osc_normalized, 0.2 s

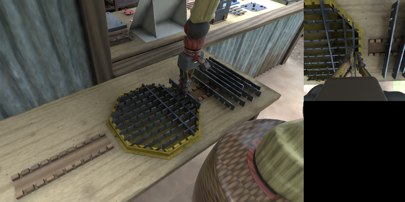R 517 -105 95, 2 -1 -100, 9 -100 1, 5. Base. Camera 13 376 662, 61 -38 -69, -50 -86 3

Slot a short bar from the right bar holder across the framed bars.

[0.004, 0.006, -0.038, -0.001, 0.006, 0.000, 1.00, 0.000, 0.000, 0.000]
